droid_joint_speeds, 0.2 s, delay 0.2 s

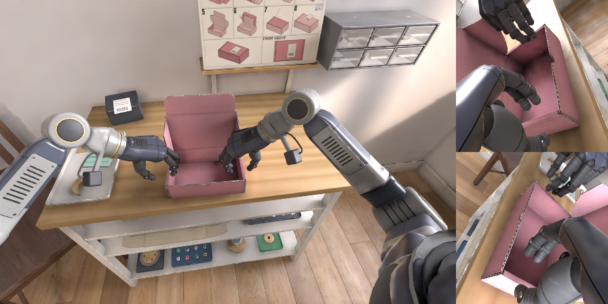R joints 50 59 -63 98 80 -84 -43, 482 -146 870, 13 -1 -99, 22 98 2, 38, tips 15 21 125, 24 73 125, 6 73 125, -10 40 66, -21 39 60. L joints 38 65 -68 87 90 -73 -46, 510 62 873, 11 -11 -99, -9 99 -12, 38, tips 15 -20 124, 24 -72 125, 6 -73 125, -10 -40 66, -21 -39 59. Torso joints 473. Base. Head -14 46. Camera 112 -20 1335, 67 -17 -72, -24 -97 0

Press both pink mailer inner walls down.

[-0.01, 0.01, 0.01, -0.01, 0.02, -0.01, 0.00, 0.60, 0.000, 0.000, 0.000, 0.000, 0.000, 0.000, 0.000, 0.000, 0.000, 0.000, 0.000, 0.000, 0.000, 0.000, 0.000, -0.11, 0.06, -0.02, -0.06, 0.00, -0.08, -0.15, 0.60, 0.000, 0.000, 0.000, 0.000, 0.000, 0.000, 0.000, 0.000, 0.000, 0.000, 0.000, 0.000, 0.000, 0.000, 0.000, 0.000, 0.000, 0.000, 0.00, 0.00, 0.00]
